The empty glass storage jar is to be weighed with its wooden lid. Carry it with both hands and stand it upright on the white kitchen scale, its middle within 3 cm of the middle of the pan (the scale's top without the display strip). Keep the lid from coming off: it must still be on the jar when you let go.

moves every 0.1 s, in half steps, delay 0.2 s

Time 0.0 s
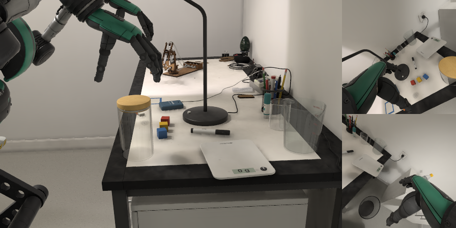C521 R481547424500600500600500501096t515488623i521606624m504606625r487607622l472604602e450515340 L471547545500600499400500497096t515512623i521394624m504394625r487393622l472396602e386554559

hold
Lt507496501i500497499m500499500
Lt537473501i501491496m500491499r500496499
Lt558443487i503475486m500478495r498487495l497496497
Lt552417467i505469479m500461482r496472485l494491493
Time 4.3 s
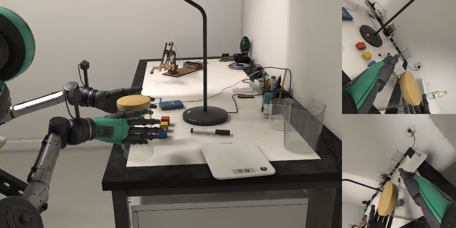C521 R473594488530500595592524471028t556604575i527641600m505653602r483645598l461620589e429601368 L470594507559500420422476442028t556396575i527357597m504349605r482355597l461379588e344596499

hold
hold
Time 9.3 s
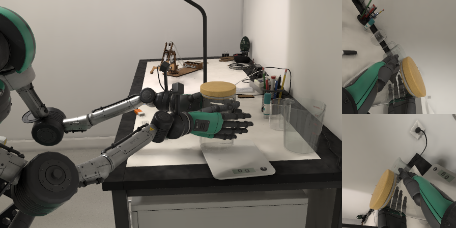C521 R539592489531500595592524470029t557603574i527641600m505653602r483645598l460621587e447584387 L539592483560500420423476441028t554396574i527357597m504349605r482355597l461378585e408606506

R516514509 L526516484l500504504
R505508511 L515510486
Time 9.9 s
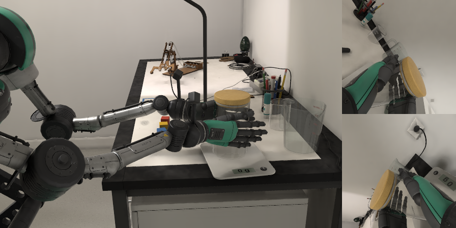C521 R545596487531500595592525470029t556604575i527641600m505653602r483645598l461622586e448582391 L545596482561501421423476441028t553396575i527357597m504349605r482355597l460380587e413605506

Lt503501501l501501501
Rt497500502 Lt504501500l501501501
R494496513t500499502l500501500 L501498488t505502500
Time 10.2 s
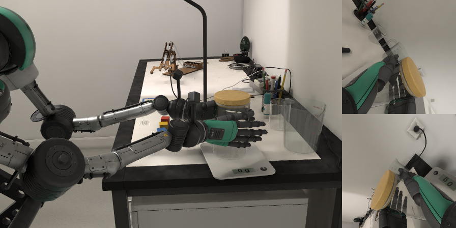C521 R545596487531500595592525469028t555604574i527641600m505653602r483645598l460622586e448582391 L545596482561501421423476441028t554396575i527357597m504349605r482355597l460380587e413605506

R493500514 L501502488t504502500
R493504514t499499502l501500500 L501506488t504502501
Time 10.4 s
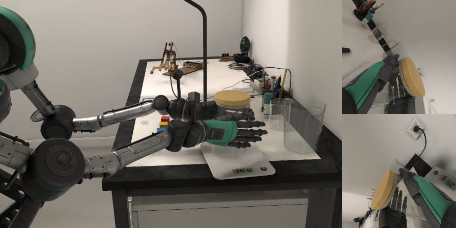C521 R545596487531500595592525470028t555604574i527641600m505653602r483645598l460623585e448582391 L545596482561500421423476441028t555396574i527357597m504349605r482355597l461379587e413605505

R493506514l500501499 L501508488t503502501l500501501
R495508514t498499502 L501510488l499501501
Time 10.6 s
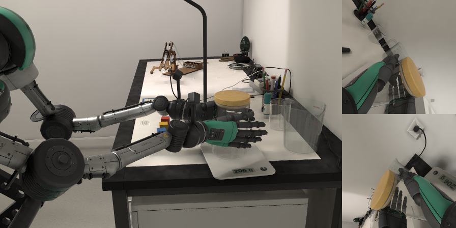C521 R545597487531500595592524469028t556604574i527641600m505653602r483645598l460624584e447582392 L545597482561501421423476441028t556396574i527357597m504349605r482355597l462379586e413605506

R500498500500500500500l499500500 L500498500500500500500l498500501
Rl499499501
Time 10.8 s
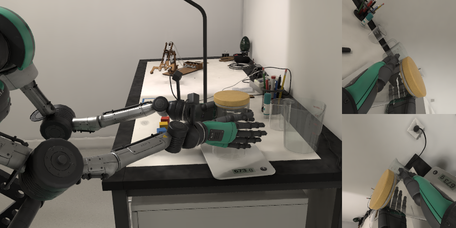C521 R545598487531501595592524469029t557604574i527641600m505653602r483645598l460625583e447583393 L545597482561500421423477441029t558397574i527357597m504349605r482355597l462379587e413605506

Ll498500500
R501496503t498500501l500499501 Lt501501501l499499499
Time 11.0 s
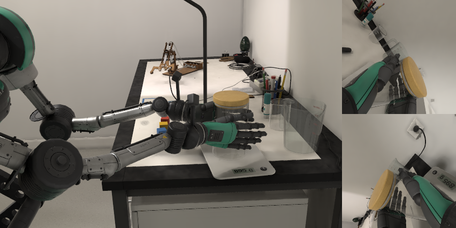C521 R545598487532501595592524469029t555603575i527641600m505653602r483645598l460624584e447583392 L545597483561500421423477440030t558397574i527357597m504349605r482355597l460378586e413605506

Rt499500501l500498502
hold
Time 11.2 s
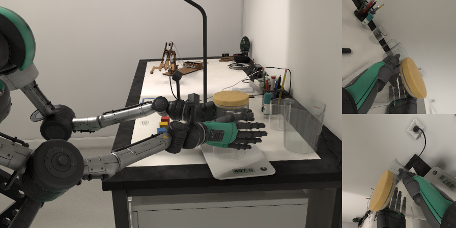C521 R545598487532501595592524469029t555603575i527641600m505653602r483645598l460624584e447583392 L545597483561501421423477440030t558398575i527357597m504349605r482355597l460378586e413605506

R498498499t499500500 L500498500l500502502
R500498493t499501500 L498498506t500499500
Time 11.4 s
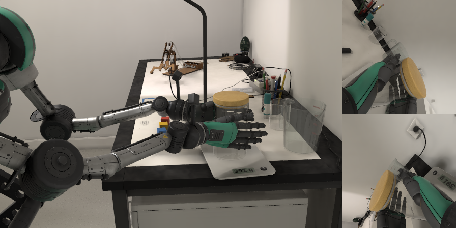C521 R545597487532501595592524469029t555603575i527641600m505653602r483645598l460622585e447583392 L545597483561501421423477440030t559398575i527357597m504349605r482355597l459376584e413605506

R498496479t499501500 L492496519
R493490461t501500500l500501499 L479492534t497498499l500499499
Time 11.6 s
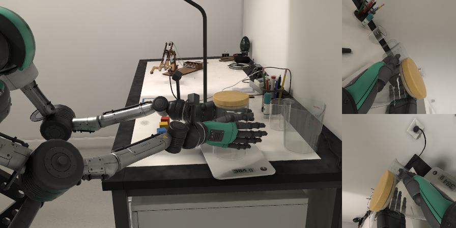C521 R545598487531501595592524469029t554603575i527641600m505653602r483645598l460622586e447583391 L545597483561501421423477441030t559398575i527357597m504349605r482355597l459378586e413605506

R479484446t501500499i500502497e494520428 L462484542l501499499
R455472445t502500499i500500499e478532419 L437470535t495498500
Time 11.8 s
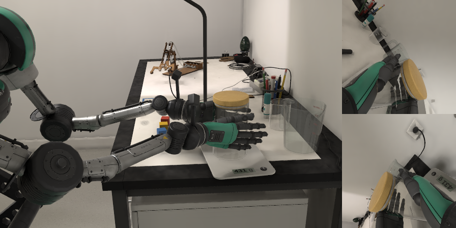C521 R544597483532501595592524469029t554604575i527641600m505653602r483645598l460622586e448583386 L543597486561500421423476440030t559398575i527357597m504349605r482355597l459378586e411605509

R432462451t501500499e466538418 L419460522t498499500
R415452461e462536425 L408454507t501500500
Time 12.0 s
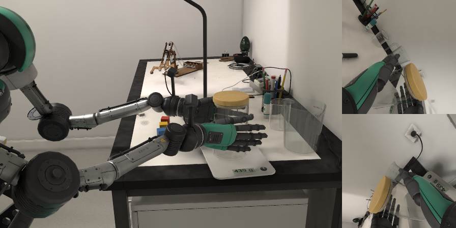C521 R541595477532501595592524469028t555604575i527641601m505653602r483645598l460623585e446587378 L538594490561501421423476440028t556396574i527357597m504349605r482355597l460377586e406605511

R413452471i500501499e455538445 L409456498t501500500
R420456479503500499500i500504495e452538467 L418458492t501500500
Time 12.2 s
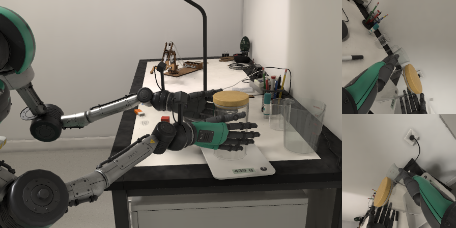C521 R532590473532501595592524469027t556604574i527639602m505653602r483645598l460623585e442590370 L529590492562501421424476440028t555396574i527357597m504349605r482355597l460377586e398606512

R435464485e460530477 L434466491500502500500t501500500
R455474491 L454476493
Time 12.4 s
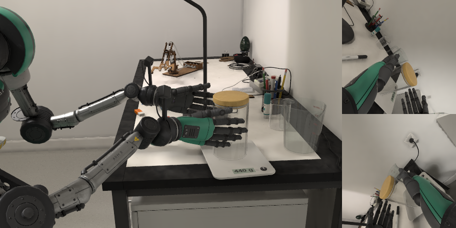C521 R524586471532501595592524469028t556604574i526639602m505653602r483645598l460623585e437594367 L520586491562501421424476440029t556396574i527357597m504349605r482355597l460377586e391607511

R475484495 L472486495t501501500
R488494499 Lt499500500
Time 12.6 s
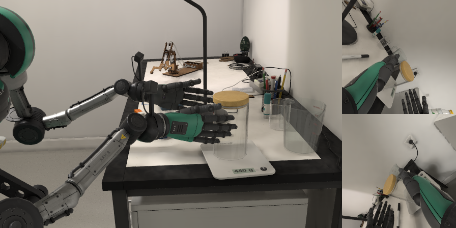C521 R519583470532501595592524469028t556604574i526640601m505653602r483645598l460623585e435596365 L515583490562501421424476440029t557397574i527357597m504349605r482355597l460377586e387608511

Lt498499500
R500498500 Lt498499500
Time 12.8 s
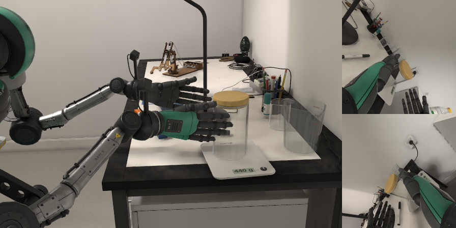C521 R518582470532501595592524469028t556604574i526640601m505653602r483645598l460623585e434596364 L513582490561501421423476440030t558397574i527357597m504349605r482355597l460377586e386608511

L500498500
Lt499500500
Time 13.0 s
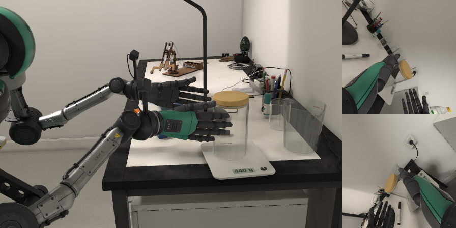C521 R517582470532501595592524469028t556604574i526640601m505653602r483645598l460623585e434596364 L514582490561501421423476441029t556396574i527357597m504349605r482355597l460377586e386608511

hold
hold
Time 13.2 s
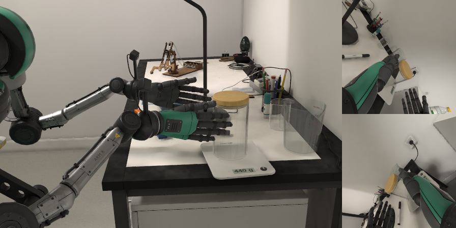C521 R518582470532500595592524469028t556604574i526640601m505653602r483645598l460623585e434596364 L514582490561501421423476441029t556396574i527357597m504349605r482355597l460377586e386608511

hold
hold
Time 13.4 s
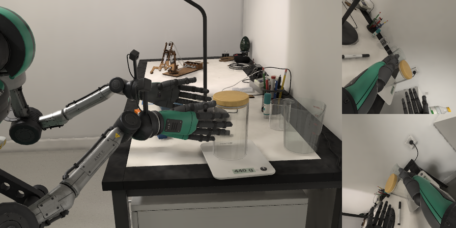C521 R518582470532500595592524469028t556604574i526640601m505653602r483645598l460623585e434596364 L514582490561501421423476441028t555396574i527357597m504349605r482355597l460377586e386608511

hold
hold
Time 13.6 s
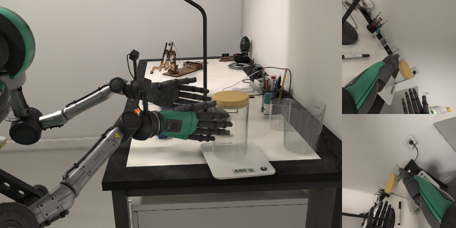C521 R518582470532500595592524469028t556604574i526640601m505653602r483645598l460623585e434596364 L514582490561501421423476441028t555396574i527357597m504349605r482355597l460377586e386608511

hold
hold
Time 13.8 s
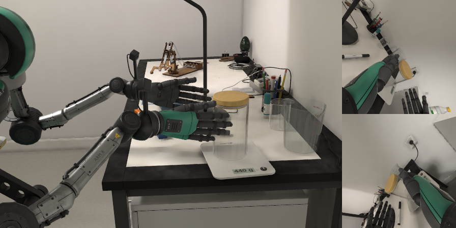C521 R518582470532500595592524469028t556604574i526640601m505653602r483645598l460623585e434596364 L514582490561501421423476441028t555396574i527357597m504349605r482355597l460377586e386608511

hold
hold
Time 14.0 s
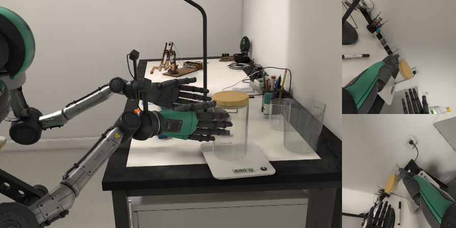C521 R518582470532500595592524469028t556604574i526640601m505653602r483645598l460623585e434596364 L514582490561501421423476441028t555396574i527357597m504349605r482355597l460377586e386608511

done
